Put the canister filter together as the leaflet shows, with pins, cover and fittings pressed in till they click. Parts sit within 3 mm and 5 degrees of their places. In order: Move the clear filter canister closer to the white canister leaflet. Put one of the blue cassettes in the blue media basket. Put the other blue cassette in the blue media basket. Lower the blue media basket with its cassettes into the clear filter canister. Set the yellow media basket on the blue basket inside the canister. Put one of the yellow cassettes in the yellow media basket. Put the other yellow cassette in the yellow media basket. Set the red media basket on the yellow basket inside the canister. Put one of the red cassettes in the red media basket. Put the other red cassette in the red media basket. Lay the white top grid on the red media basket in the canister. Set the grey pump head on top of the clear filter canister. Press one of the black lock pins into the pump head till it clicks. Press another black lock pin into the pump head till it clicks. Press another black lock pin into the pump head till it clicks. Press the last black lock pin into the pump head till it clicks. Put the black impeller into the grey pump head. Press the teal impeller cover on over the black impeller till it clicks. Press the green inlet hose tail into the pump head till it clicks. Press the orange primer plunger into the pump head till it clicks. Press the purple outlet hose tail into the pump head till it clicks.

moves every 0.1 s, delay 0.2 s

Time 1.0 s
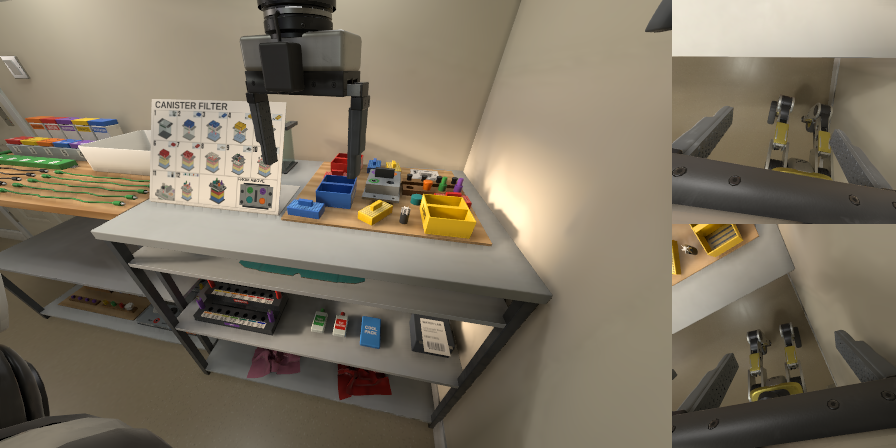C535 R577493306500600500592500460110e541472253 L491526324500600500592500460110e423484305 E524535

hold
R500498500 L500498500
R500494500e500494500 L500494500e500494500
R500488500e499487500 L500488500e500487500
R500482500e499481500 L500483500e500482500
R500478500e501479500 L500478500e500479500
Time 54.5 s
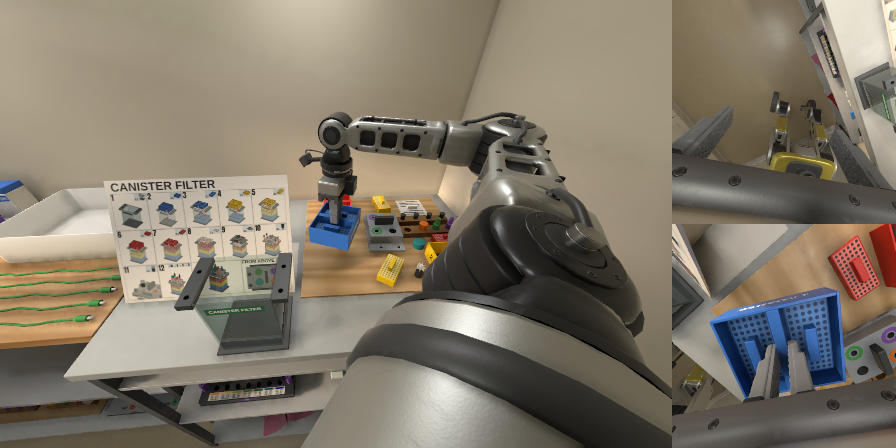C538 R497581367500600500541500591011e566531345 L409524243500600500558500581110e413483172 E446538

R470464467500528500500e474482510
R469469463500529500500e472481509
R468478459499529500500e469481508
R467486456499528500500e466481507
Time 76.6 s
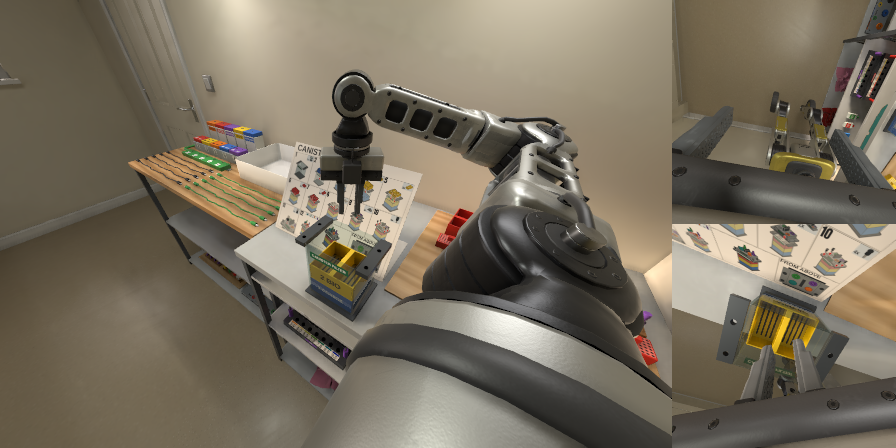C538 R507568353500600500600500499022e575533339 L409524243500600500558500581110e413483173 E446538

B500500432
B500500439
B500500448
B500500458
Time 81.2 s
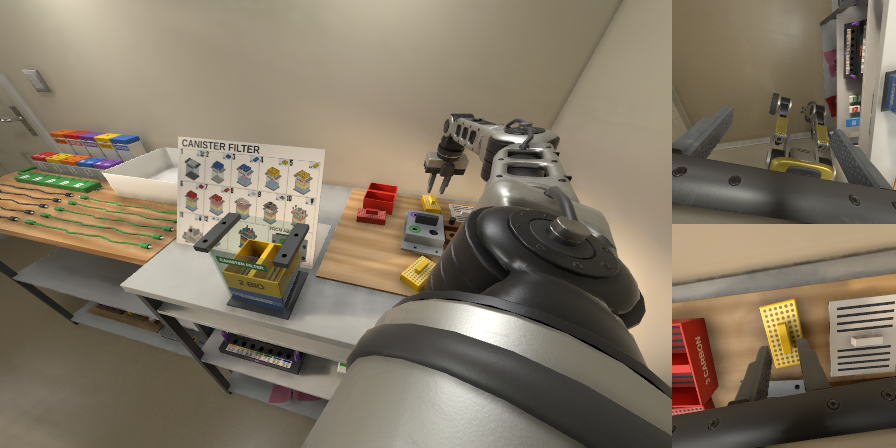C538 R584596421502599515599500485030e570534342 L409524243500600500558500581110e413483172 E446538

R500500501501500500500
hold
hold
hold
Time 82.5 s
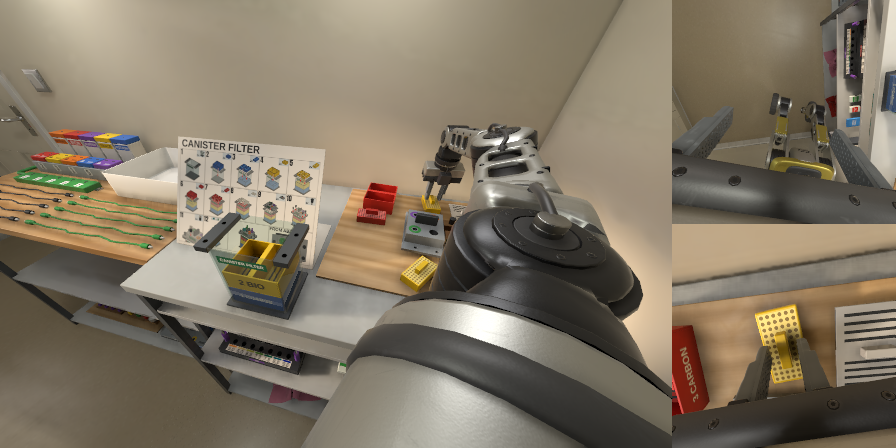C538 R583602422502599516599500485015e568535344 L409524243500600500558500581110e413483172 E446538

hold
R500500500
R500494500
R499485499
R496472496
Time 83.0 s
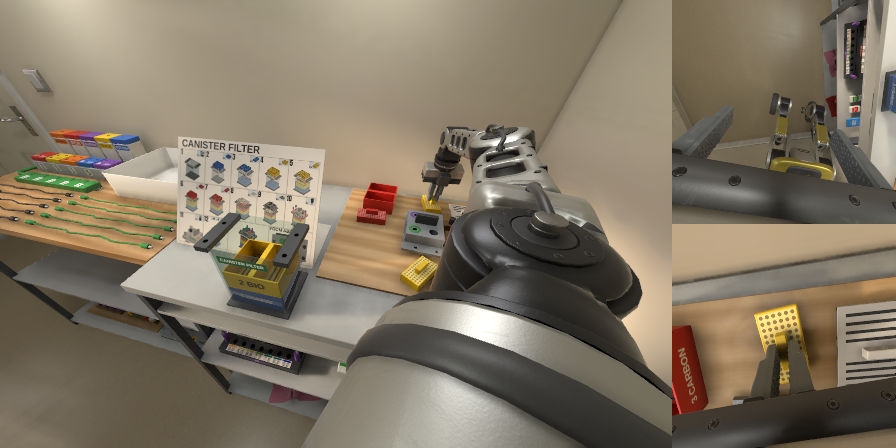C538 R584601422503599516599500484011e569535343 L409524243500600500558500581110e413483172 E446538

R492461493
R484461486
R477465479
R471469472499501500500
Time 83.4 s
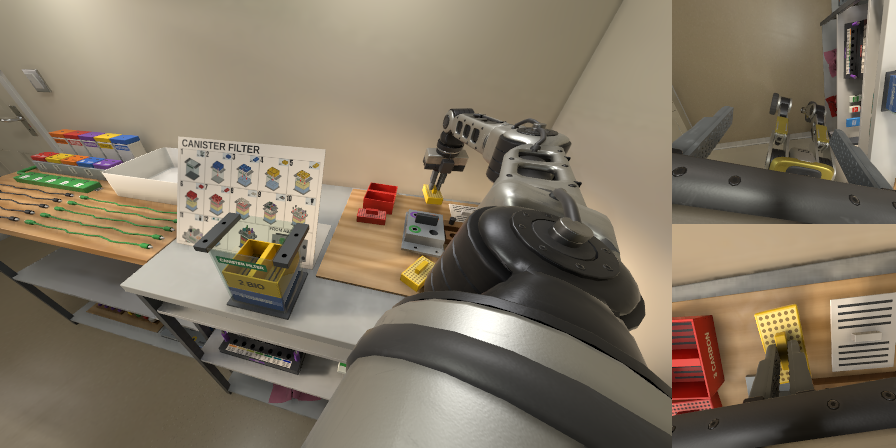C538 R579587418502599516599500484011e577534338 L409524243500600500558500581110e413483172 E446538

R463473466e518508481
R456478463e515508483
R453483461499501501500e511506487
R453486461e506503493
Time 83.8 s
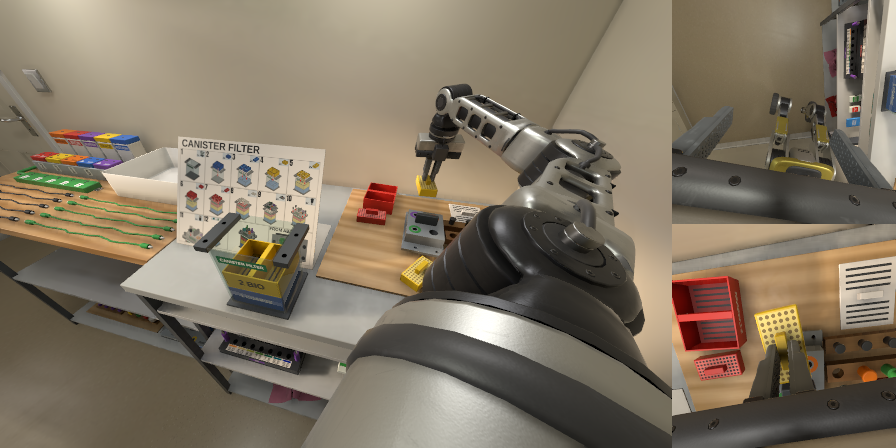C538 R564574405503599516599500483011e586537329 L409524243500600500558500581110e413483172 E446538

R451487462499501500500e501501499
R450488462e497501503
R449489462
R448489463499500501500
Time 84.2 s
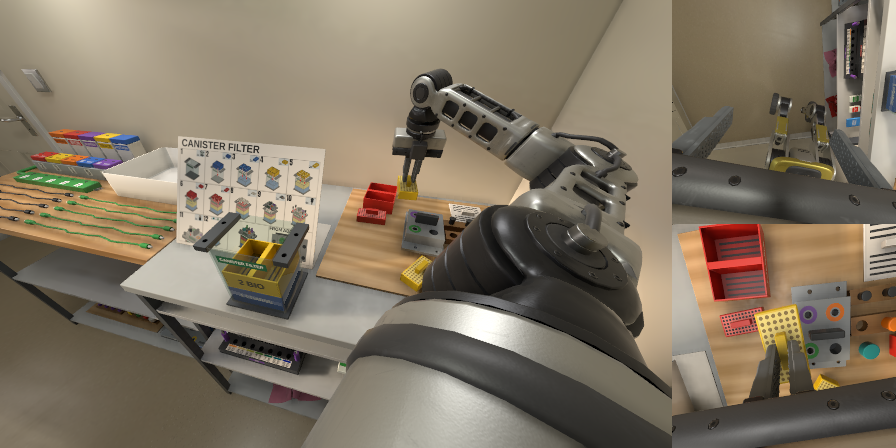C538 R544568388504599516598499481011e587538328 L409524243500600500558500581110e413483172 E446538

R448490464498501501500
R447489466
R447488467
R446488468499501500500
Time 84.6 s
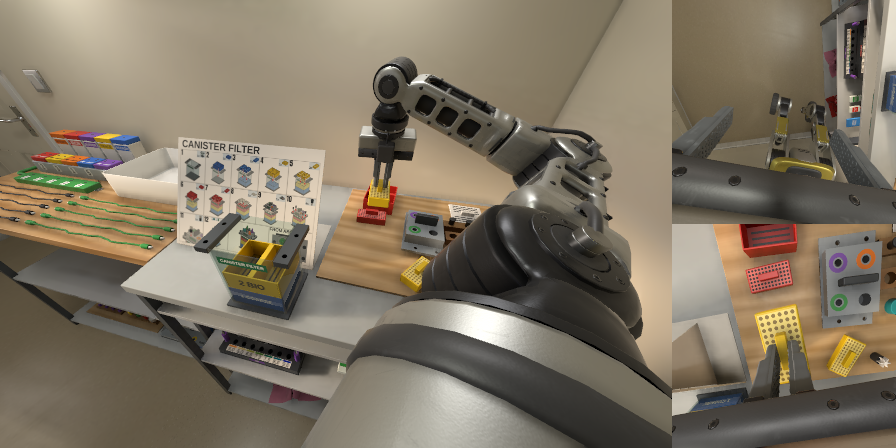C538 R521563373503599516598500480011e580535335 L409525243500600500558500581110e413483172 E446538

R446487469
R446487470
R446487471
R446488472499501500500e447481518
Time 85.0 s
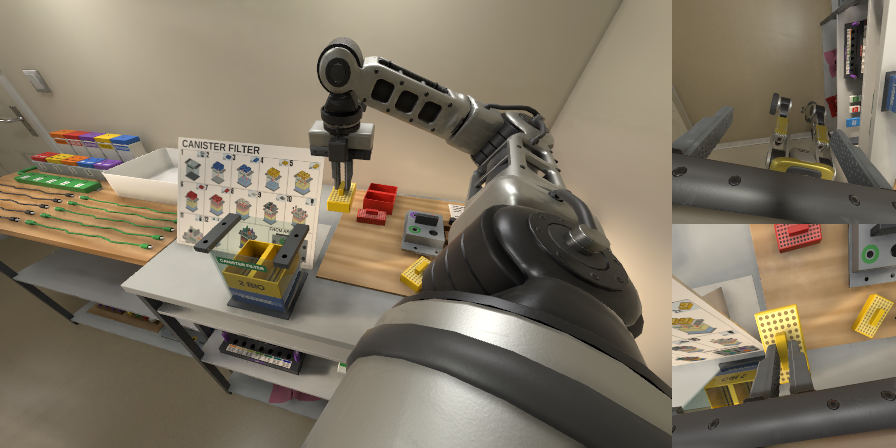C538 R498557359503599516598500479011e563528346 L409525243500600500558500581110e413483172 E446538

R445488473e446480513
R444490474500501501500e445475506
R444494474e447475501
R449500477500501500500e451476496
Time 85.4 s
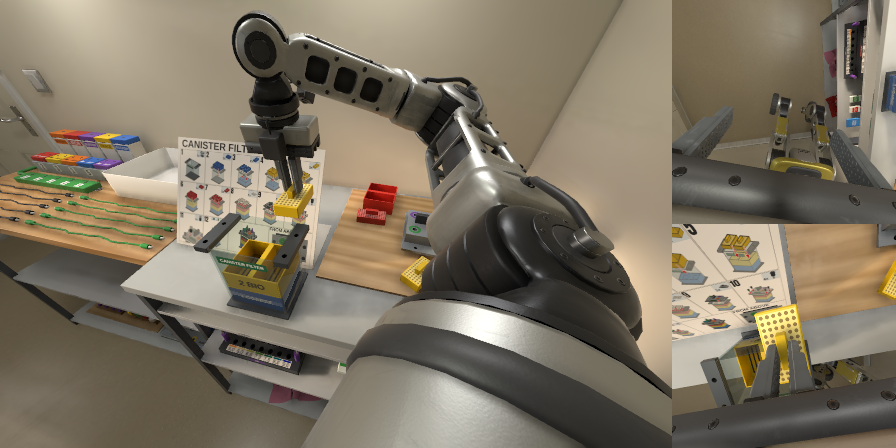C538 R473552347504599515597500478011e539518352 L409524243500600500558500581110e413483172 E446538

R456509481e459486495 L500500500
R469514488500500501500e472496496
R485516494
R496512499
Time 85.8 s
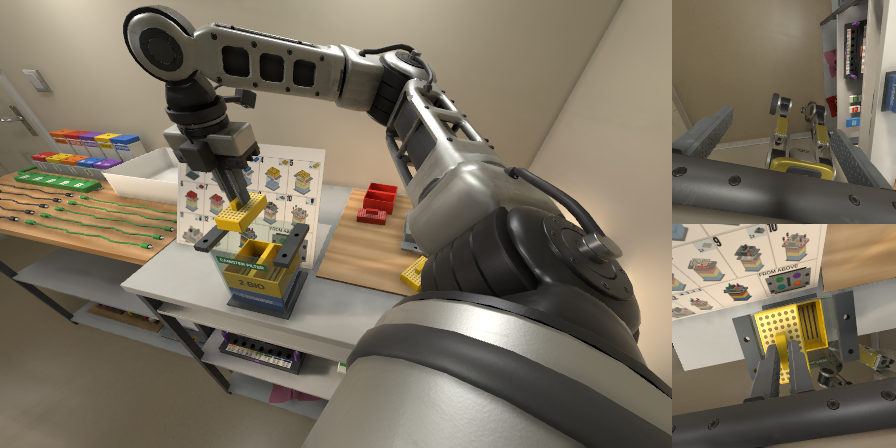C538 R455554338504599515597499477011e521512350 L409524243500600500558500581110e414483172 E446538

R499506500
hold
hold
hold
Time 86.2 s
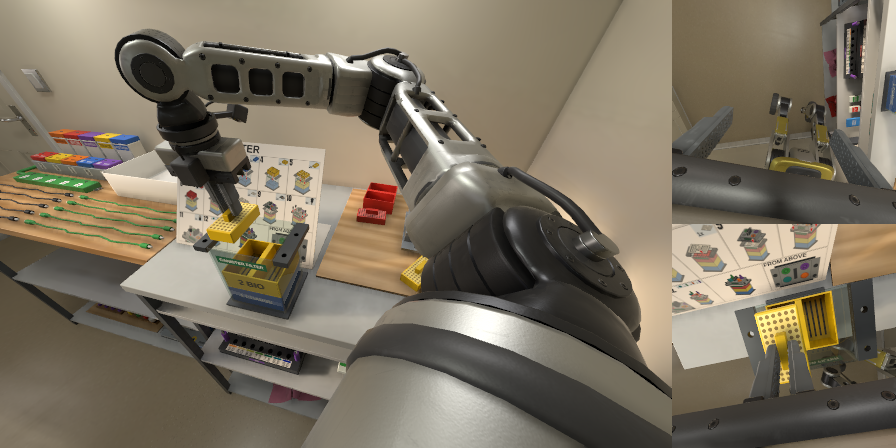C538 R453558338503599515597500477011e520513350 L409524243500600500558500581110e413483172 E446538

R501501501
R501504501
R501508500
R500512500
R500518500
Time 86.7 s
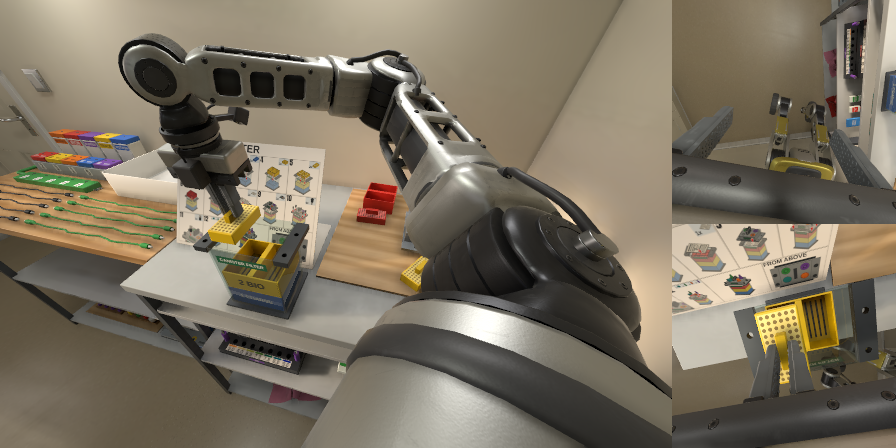C538 R453560338503599515597500477011e520514350 L409524243500600500558500581110e413483172 E446538

R500524500
R500532500
R500539500
R500541500e498513502
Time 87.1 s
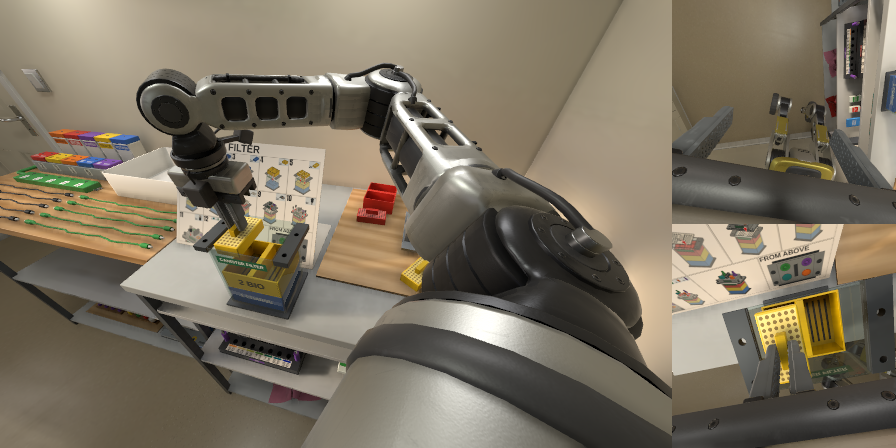C538 R453570338504599515597500477011e520518352 L409524243500600500558500581110e413483172 E446538

R500538500
R500528500
R500517500
R500507500
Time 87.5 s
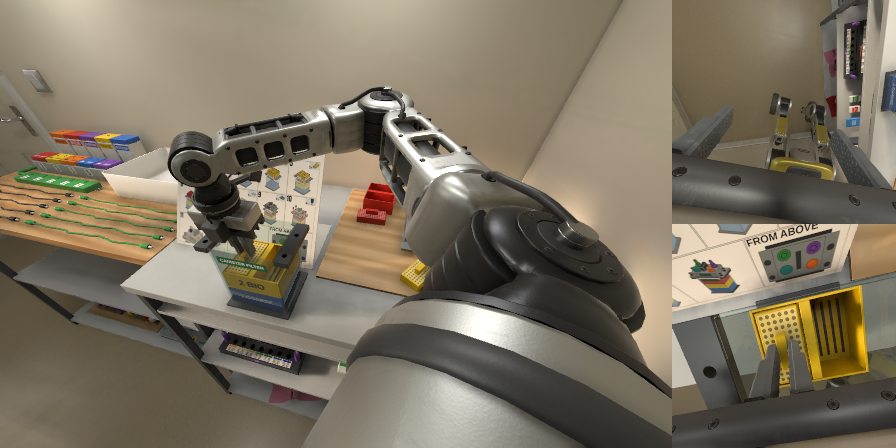C538 R453587338504599515597500477011e519525352 L409524243500600500558500581110e413483172 E446538

hold
hold
R501500500500500500511
hold
hold
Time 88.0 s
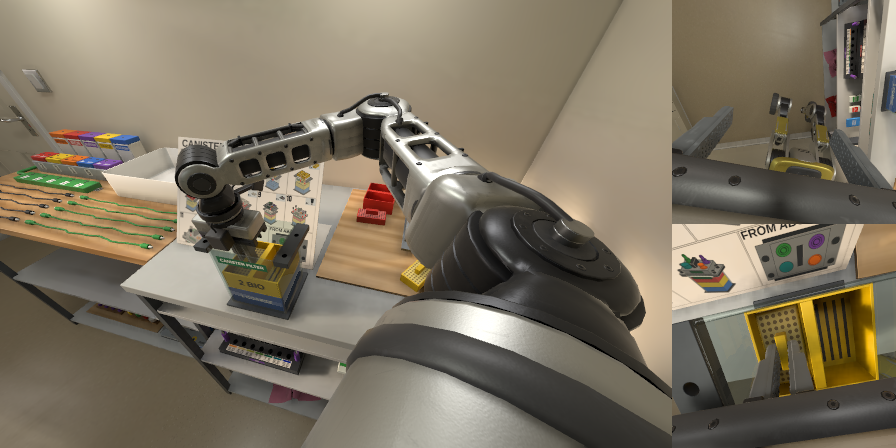C538 R453589338503599515597500477011e520525352 L409524243500600500558500581110e413483172 E446538

hold
R500498500
R500493500
R499486500
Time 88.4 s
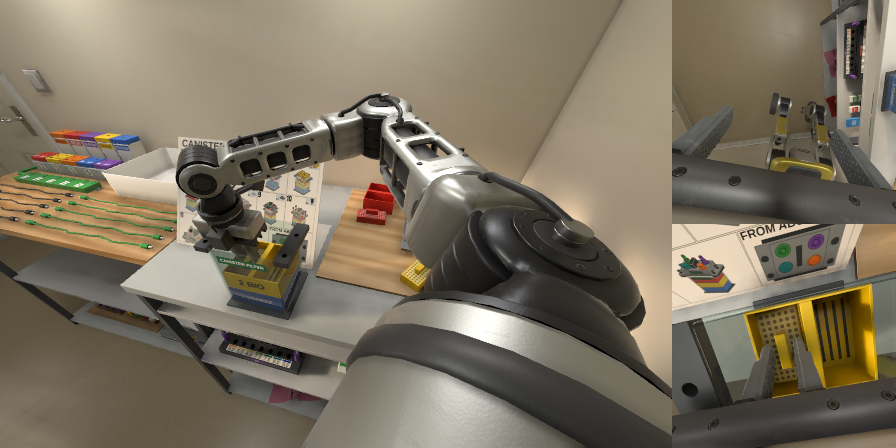C538 R454589338503599515597500477022e520525352 L409524243500600500558500581110e413483172 E446538

R499473500
R500460500
R501452501500501500500e503479497
R503451503
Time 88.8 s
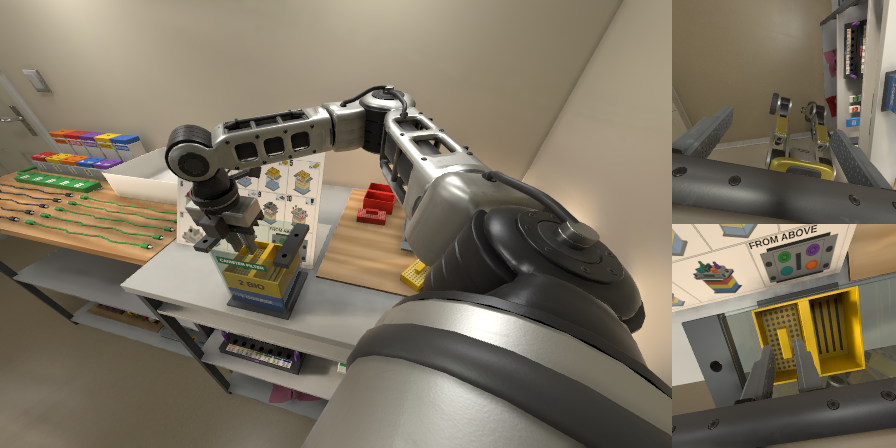C538 R453577338503599515597500477022e520521352 L409524243500600500558500581110e413483172 E446538

R511462509499503500500
R522477517499505500508
R534493525499507500500
R544506528498508500500
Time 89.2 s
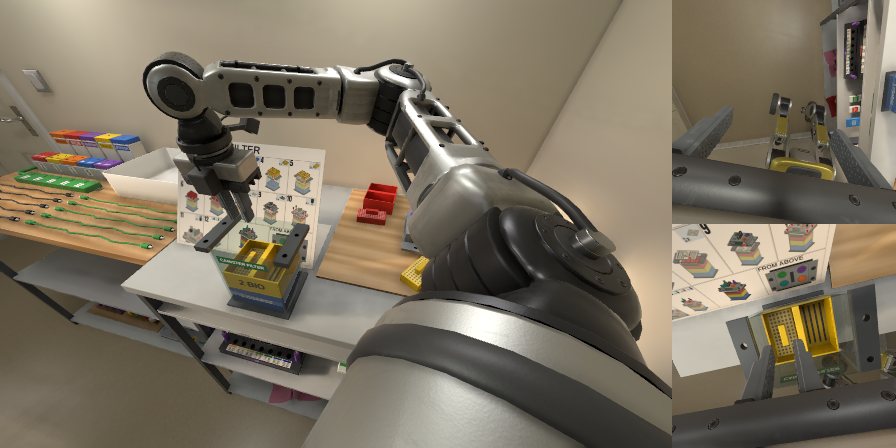C538 R459560342504599514596500473030e526516352 L409525243500600500558500581110e413483172 E446538

R550515526497509500500
R552519522498509501500
R553521517498510501500
R555521511498510500500
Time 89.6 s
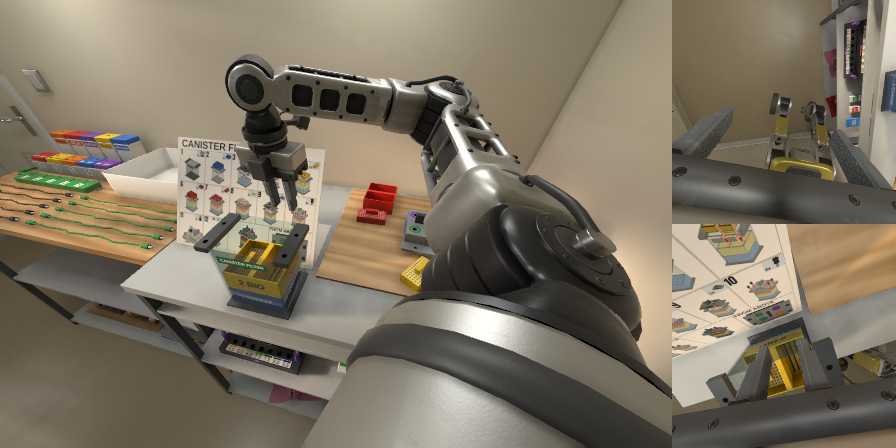C538 R482567354504599510591501458030e548523351 L409524243500600500558500581110e413483172 E446538

R556520505498509501500
R556519500498509501500
R557518496498510501500e549522465
R557518493498510501500e547525459
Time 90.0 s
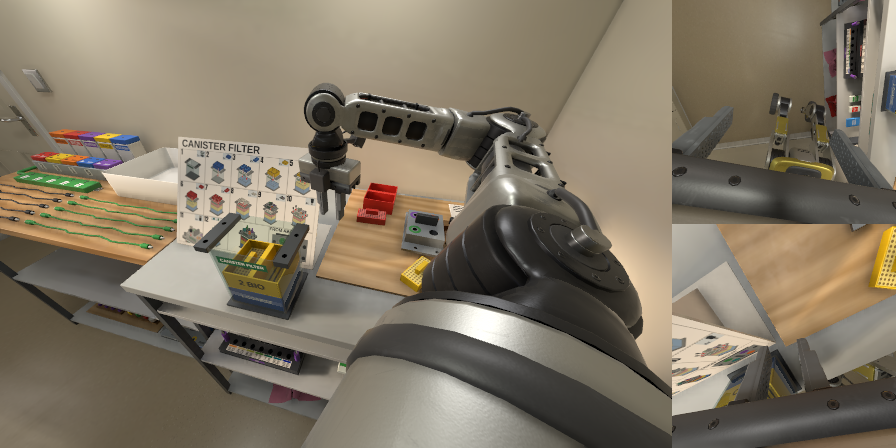C538 R504575356503600506585501447030e572532341 L409524243500600500558500581110e413483172 E446538

R556518490498510501500
R555519486497509501500e539513449
R555519484498509501500e536507443
R553520484498510501500e531499441
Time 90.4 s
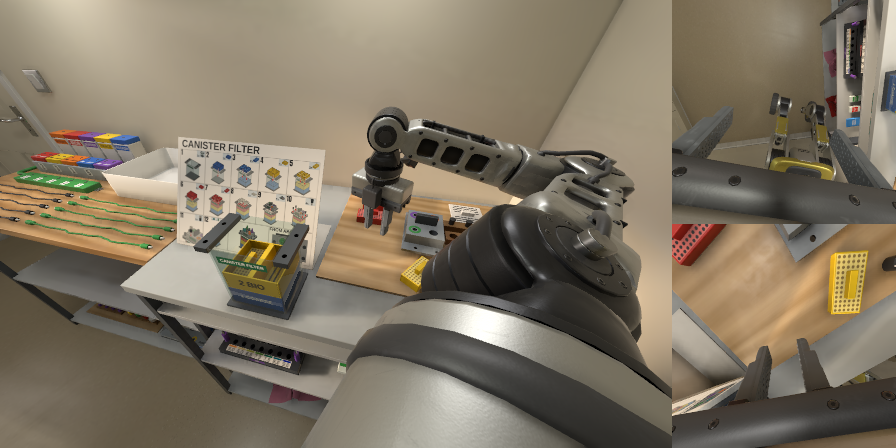C538 R529583352502600502576500435030e592541321 L409524243500600500558500581110e413483172 E446538

R545522485498508501500e522495448
R536523487499506501500e514499456
R522520492500504500500
R510515496
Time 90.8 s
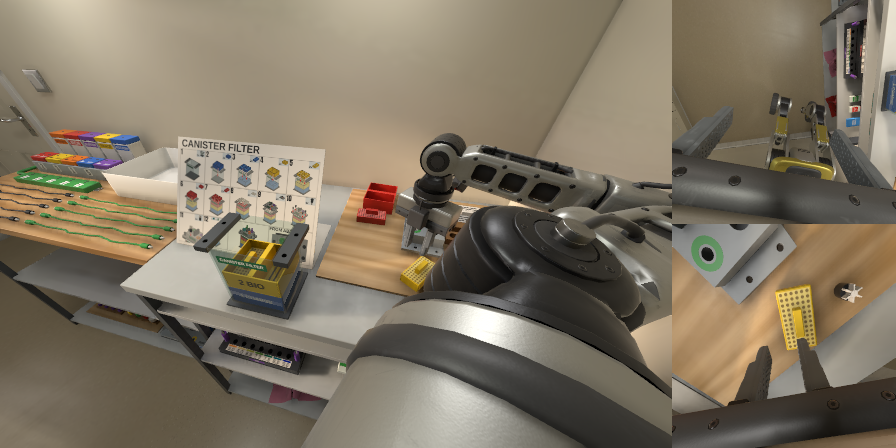C538 R549592346500600500568500427030e603541297 L409524243500600500558500581110e413483172 E446538

R503508499
hold
hold
R499502500
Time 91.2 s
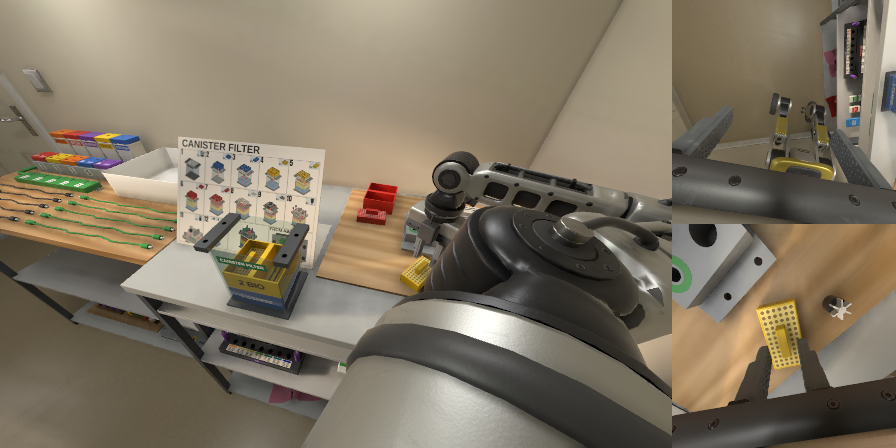C538 R552596345500600500567500426030e603541294 L409524243500600500558500581110e413483172 E446538

R499506500
R500511500500501500500
R500513500
R499511500
R499508500499500501470
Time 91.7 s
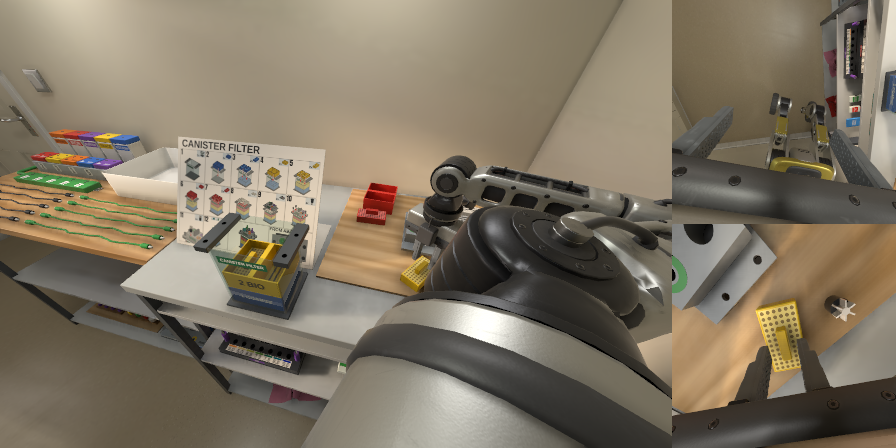C538 R552600345500600500566500425030e603541295 L409524243500600500558500581110e413483172 E446538

R500504500
R500501500500500500500
Re500504499
R500499500
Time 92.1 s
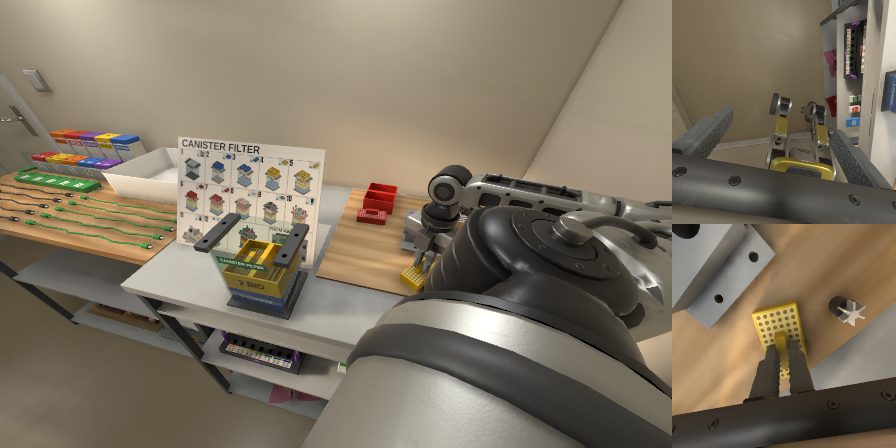C538 R551603345499600499566500425011e603541295 L409524243500600500558500581110e413483172 E446538

R500495500
R499488499
R491480497500499500500
R482473495500497500500
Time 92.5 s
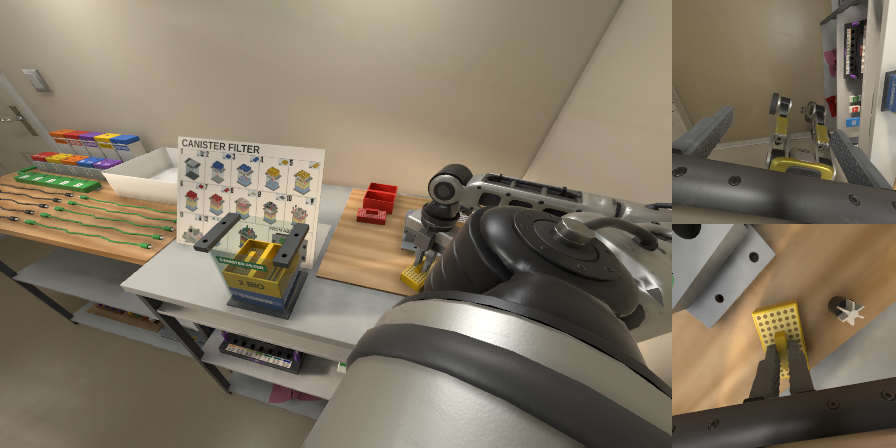C538 R551601345500600500566500425011e603542295 L409524243500600500558500581110e413483172 E446538

R471468492500494500500e494498523
R462465489500491500500e489498534
R458464489500490500500e485489542
R456466489499490500500e481483547
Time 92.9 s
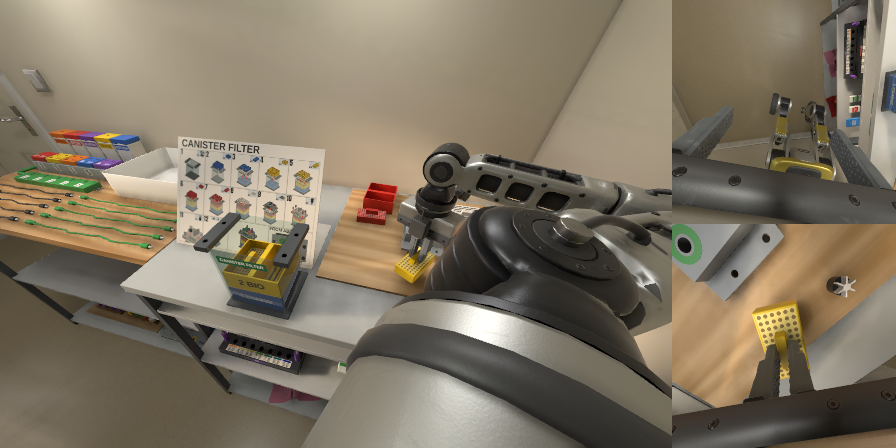C538 R542588342500600500571500430011e601540304 L409524243500600500558500581110e413482172 E446538

R455468488499490500500e473489551
R454468489500490500500
R454468490500490500500
R453469490500490500500
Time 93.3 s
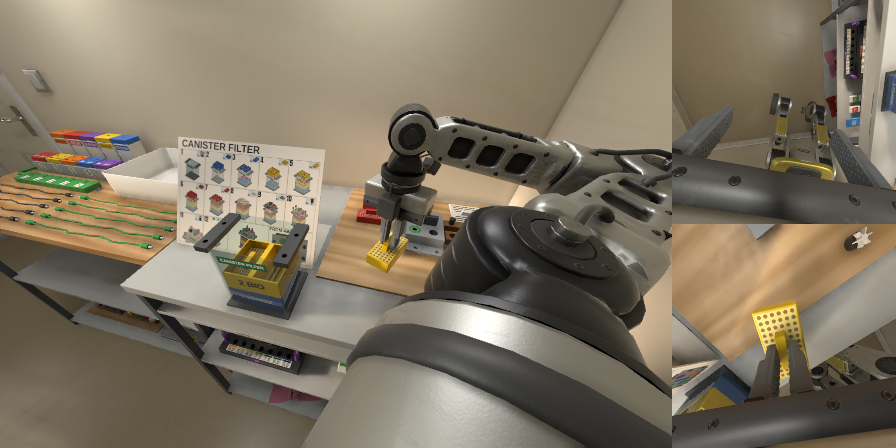C538 R522573336500600500581500442011e588535327 L409524243500600500558500581110e413483172 E446538

R452470491500490501500
R451471492500490501500
R450473494500489500500e441480528
R449477496500489500500
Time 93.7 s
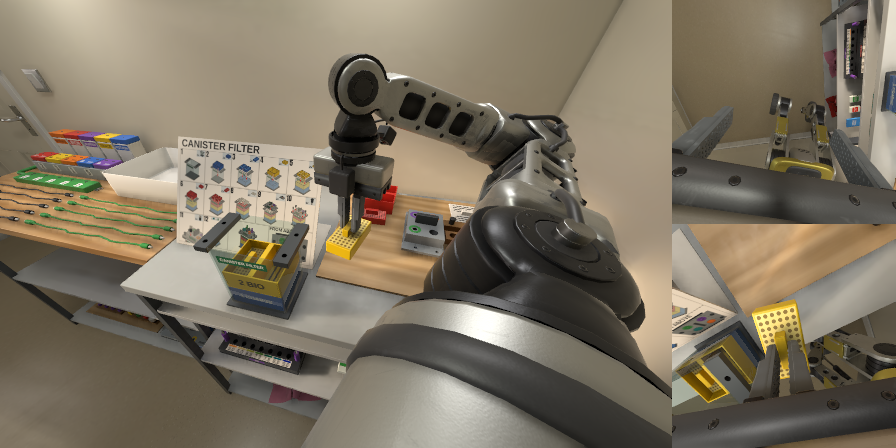C538 R501560332500600500589500455011e564529346 L409524243500600500558500581110e413483172 E446538

R448483500500490501500
R451492504500491501500
R461505508500493500500
R474517508500495500500
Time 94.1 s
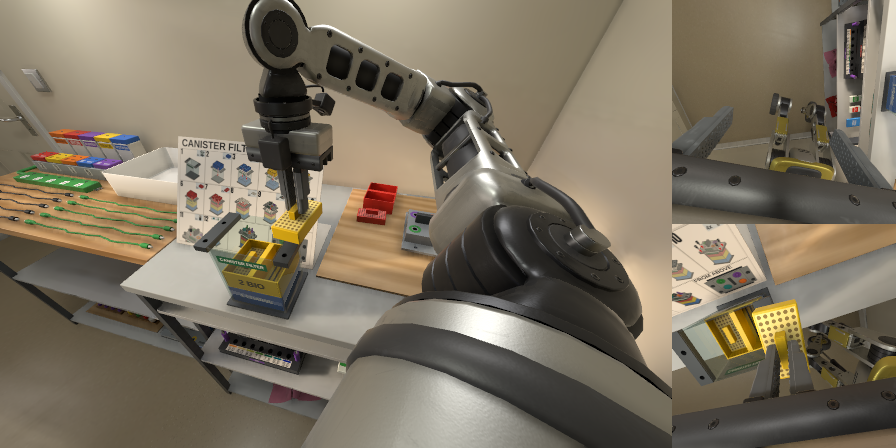C538 R479550331500600499595500469011e540521352 L409524243500600500558500581110e413483172 E446538

R487519506500497501500
R496515503500498501500
R500508501
R500503500
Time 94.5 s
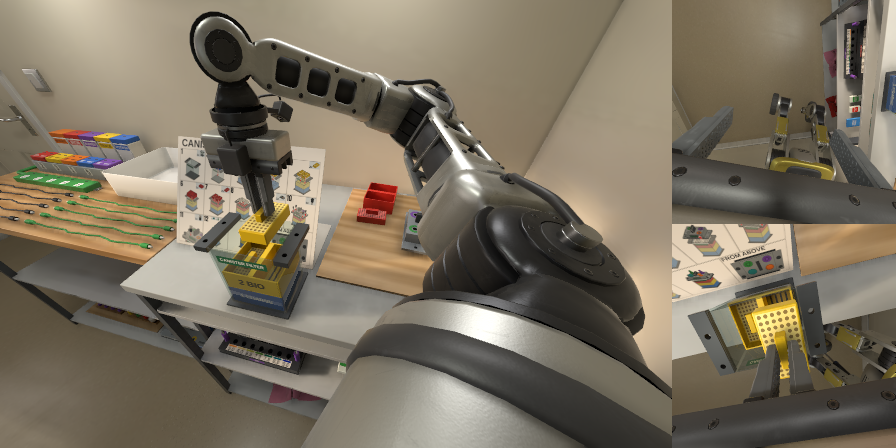C538 R469556334500600499597500476011e535523353 L409524243500600500558500581110e413483172 E446538

hold
hold
R501501500
R501504500
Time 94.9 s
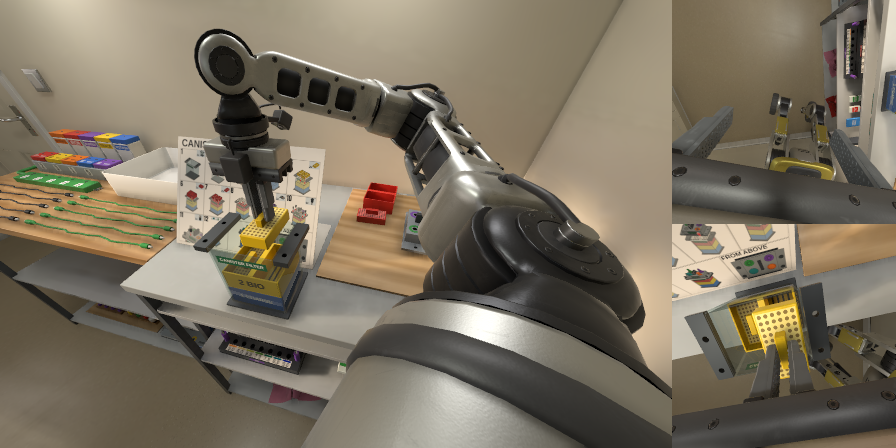C538 R469558334500600499597500476011e535524353 L409524243500600500558500581110e413483172 E446538

R500507501
R500510501
R500513500
R500517499
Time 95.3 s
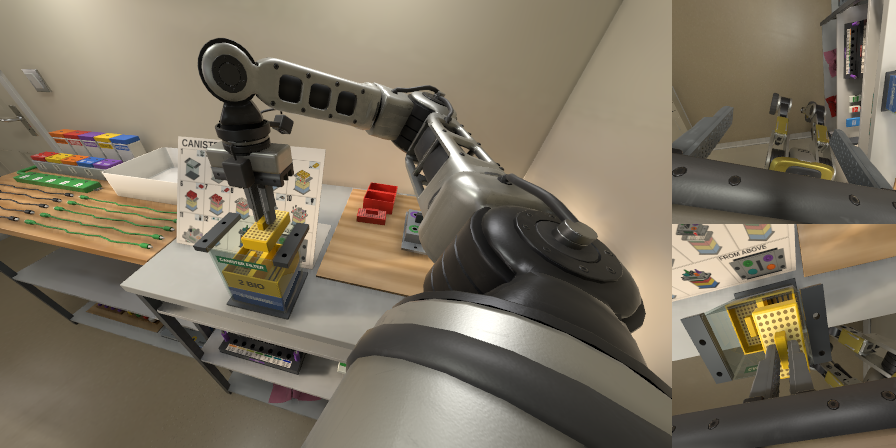C538 R469562334500600499597500476011e536525353 L409524243500600500558500581110e413483172 E446538

R500524500
R500530500
R500535500
R500536500
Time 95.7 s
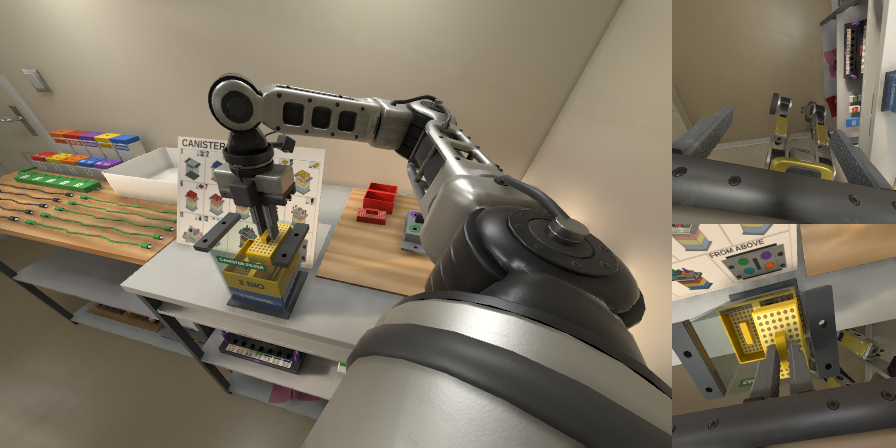C538 R469571334500600499597500476011e537529353 L409524243500600500558500581110e413483172 E446538

R500534500e503508500
R500529500
R500520500
R500512500
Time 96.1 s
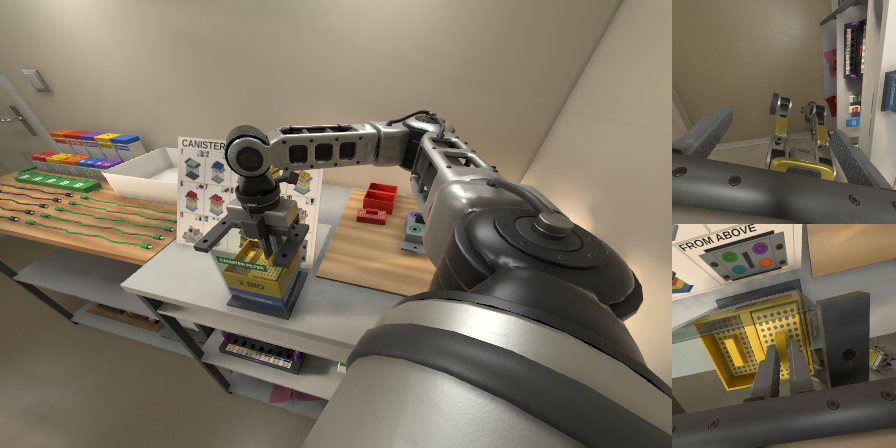C538 R469587334500600499597500476011e538533353 L409524243500600500558500581110e413483172 E446538

R500505500
hold
hold
R500500500501500500511
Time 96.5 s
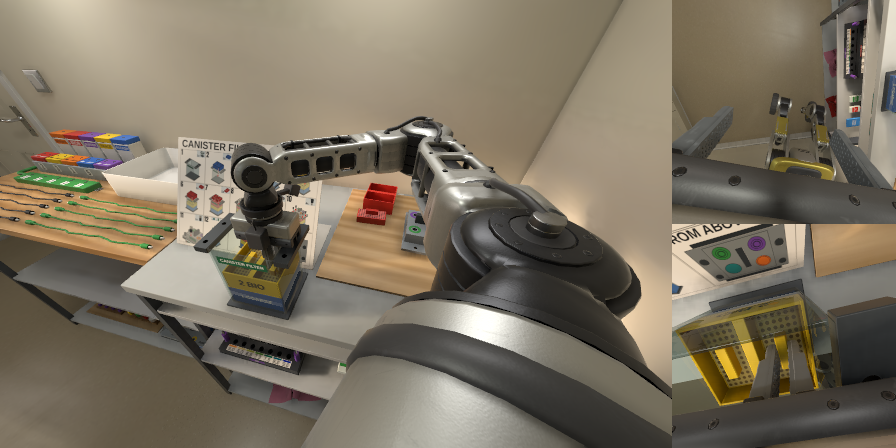C538 R469590334500600499597500476011e538534353 L409525243500600500558500581110e413483172 E446538

hold
hold
hold
R500497500
